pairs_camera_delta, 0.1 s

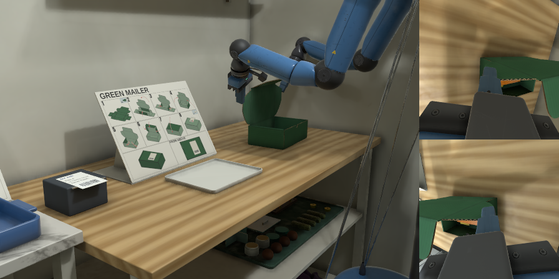R 327 -230 1949, -45 89 -3, 39 22 89, 0. L 117 -152 1639, 5 70 71, 59 -60 54, 0. Base. Camera 1255, 0 -97 -24

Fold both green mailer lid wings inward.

R: position x=+11 y=+4 z=-16 rotation rx=-1.5 ry=-0.7 rz=+0.9 | L: position x=+19 y=+1 z=-2 rotation rx=+0.5 ry=+0.3 rz=-0.2 | base forward=+0 left=+0 turn_left=+0.0
